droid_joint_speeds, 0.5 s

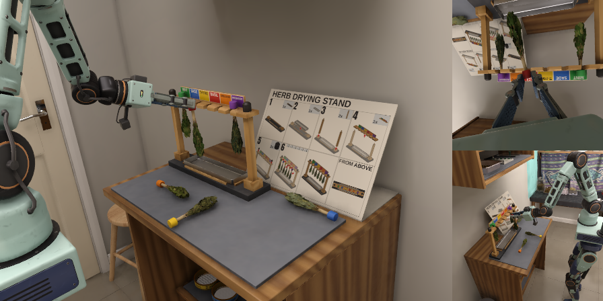R joints -30 23 15 126 68 -59 133, 564 214 282, 92 -16 -35, 9 97 -21, 20. Torso joints 446. Base. Camera -26 -653 529, 60 72 -36, 74 -67 -10

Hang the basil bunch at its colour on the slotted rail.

[0.04, 0.09, -0.01, -0.06, -0.13, -0.11, 0.46, 0.88, 0.000, 0.000, 0.000, 0.000]
